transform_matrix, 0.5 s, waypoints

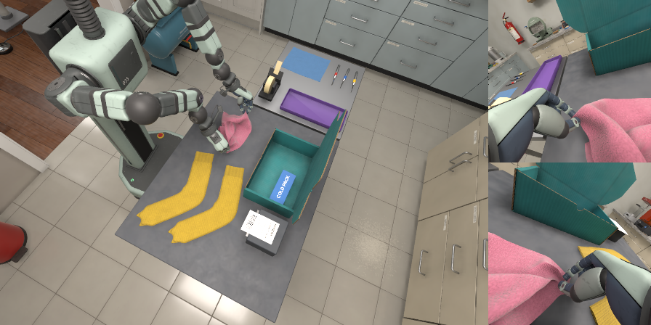R 538 -50 11, 16 24 -96, 81 -58 -1, 0, tips 13 33 103, 14 47 104, 6 38 53, -9 36 47. L 554 132 52, 16 -34 -93, -91 -42 1, 0, tips 13 -35 102, 14 -48 104, 5 -37 53, -8 -36 47. Base. Camera 748 -533 929, -11 43 -89, 94 35 5
right matrix: 0.560 0.813 0.160 0.538 0.778 -0.583 0.235 -0.050 0.284 -0.007 -0.959 0.011; gripper: 0.000; thumb: 0.013 0.033 0.103; index: 0.014 0.047 0.104; middle: 0.006 0.038 0.053; ring: -0.009 0.036 0.047
left matrix: 0.395 -0.905 0.156 0.554 -0.837 -0.425 -0.344 0.132 0.378 0.006 -0.926 0.052; gripper: 0.000; thumb: 0.013 -0.035 0.102; index: 0.014 -0.048 0.104; middle: 0.005 -0.037 0.053; ring: -0.008 -0.036 0.047
base: 0.000 0.000 0.000

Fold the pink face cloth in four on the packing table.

right matrix: 0.561 0.813 0.157 0.537 0.778 -0.582 0.235 -0.050 0.282 -0.010 -0.959 0.044; thumb: 0.013 0.036 0.102; index: 0.014 0.043 0.103
left matrix: 0.395 -0.905 0.155 0.554 -0.837 -0.425 -0.344 0.132 0.377 0.006 -0.926 0.052; thumb: 0.013 -0.037 0.102; index: 0.014 -0.045 0.103
